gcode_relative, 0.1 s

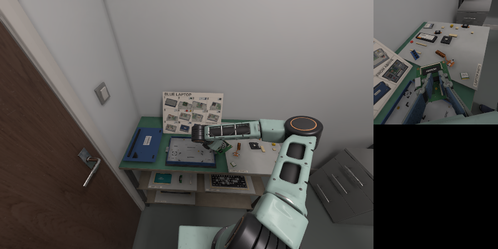R 530 -51 105, 41 -54 -74, -79 -61 1, 19. Base. Head 2 43. Camera 3 138 754, 73 3 -68, 3 -100 0

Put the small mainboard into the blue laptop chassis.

G91 G1 X4.9 Y18.5 Z0.8 A-0.2 B0.1 C-3.9 S11.4
